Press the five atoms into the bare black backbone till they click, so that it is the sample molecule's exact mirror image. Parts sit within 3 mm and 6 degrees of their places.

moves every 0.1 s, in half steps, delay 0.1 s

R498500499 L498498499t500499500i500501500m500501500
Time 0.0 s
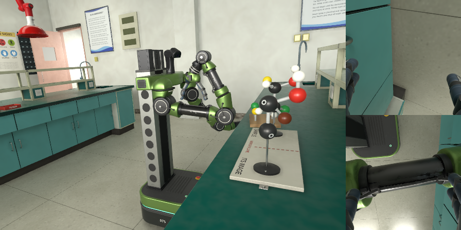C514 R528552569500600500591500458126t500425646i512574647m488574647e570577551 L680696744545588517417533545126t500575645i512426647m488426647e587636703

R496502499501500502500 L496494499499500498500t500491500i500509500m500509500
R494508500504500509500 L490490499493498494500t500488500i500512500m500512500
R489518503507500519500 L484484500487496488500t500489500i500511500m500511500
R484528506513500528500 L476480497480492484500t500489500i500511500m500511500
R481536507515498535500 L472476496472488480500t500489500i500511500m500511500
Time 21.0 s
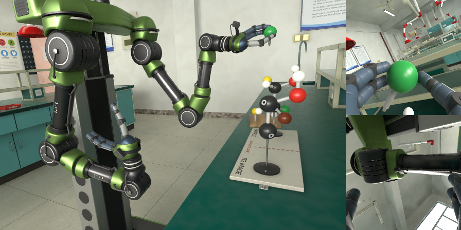C514 R441544423436427525432568527126t500425646i512574647m488574647e387572444 L594479471596478481495551414037t500527644i512473646m488472646e518564507

L450518364517506507500
L450524364519504507500
L450534366523504508500
L451542368525502509500
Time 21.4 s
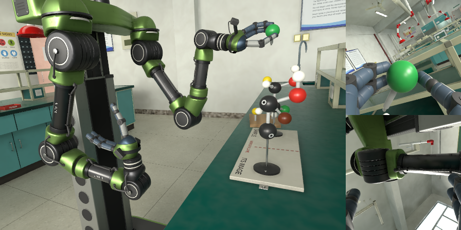C514 R441544423436427525432568527126t500425646i512574647m488574647e387572444 L586481448596483477491558419037t500527644i512473646m488472646e513562494

L453548371526500509500
L454556373531498508500
L455564378533496509500
L456570380537494508500
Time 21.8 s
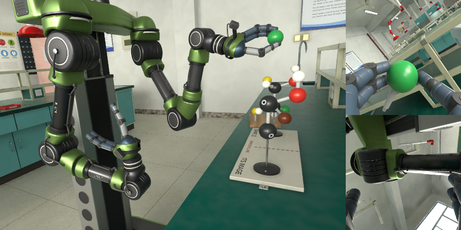C514 R441544423436427525432568527126t500425646i512574647m488574647e387572444 L578491424596492475488570430037t500527644i512473646m488473646e503559481

L459576385539492509500
L460584387542490507500
L464590390544490506500
L467594395545488504500
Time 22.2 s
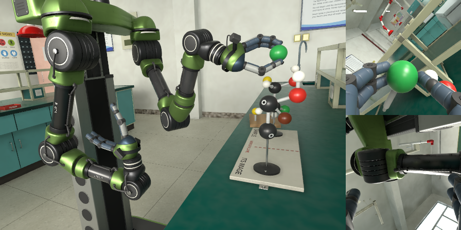C514 R441544423436427525432568527126t500425646i512574647m488574647e387572444 L573502408598501478487582444037t500527644i512473646m488473646e498557474

L471602401546486504500
L475606408547486503500
L481614418545486502500
L489620428543486503500
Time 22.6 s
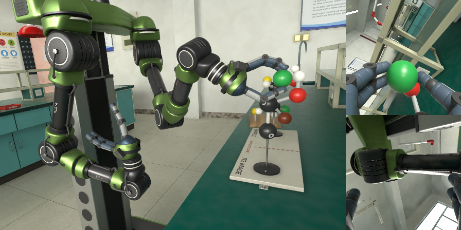C514 R441544423436427525432568527126t500425646i512574647m488574647e387572444 L568520389599508488489594469037t500527644i512473646m488473646e492551465

L496626441538486504500
L500632454535484508500
L504636472529486508500
L508636488524486511500
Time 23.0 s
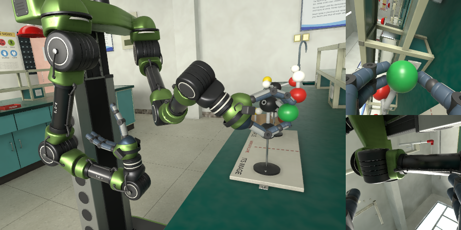C514 R441544423436427525432568527126t500425646i512574647m488574647e387572444 L568538380599511498489598487037t500527644i512473646m488473646e491546461

L510628503516486511500
L509612513511488511500
L508588517506490510500
L504564516502492509500
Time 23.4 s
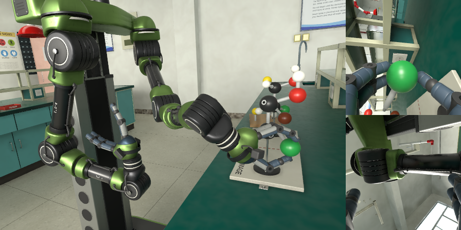C514 R441544423436427525432568527126t500425646i512574647m488574647e387572444 L569559379598516508484599497037t500527644i512473646m488473646e492542457

L503536511500496506500
hold
L499504504
hold
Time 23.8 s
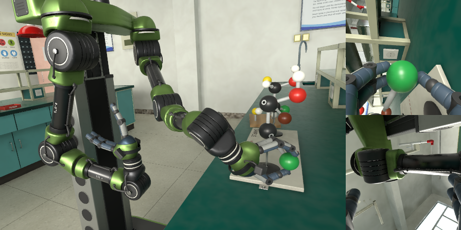C514 R441544423436427525432568527126t500425646i512574647m488574647e387572444 L570568381598519511481598497037t500527644i512473646m488473646e493542457

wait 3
L501498504
L500498506
hold
hold
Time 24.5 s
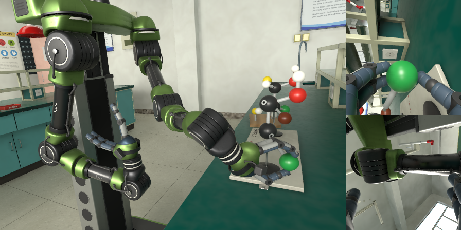C514 R441544423436427525432568527126t500425646i512574647m488574647e387572444 L570568381597520511480598497037t500527644i512473646m488473646e493542458

hold
hold
L500494508500498500500
L499492512
L499490518t500478493i500522493m500522493
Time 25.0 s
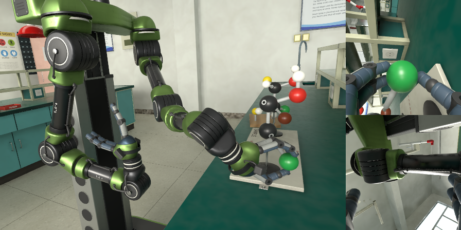C514 R441544423436427525432568527126t500425646i512574647m488574647e387572444 L570568382597520511480598497037t500527644i512473646m488473646e493543458

L500490521
L500490523501498498500
L500490523
L500488521
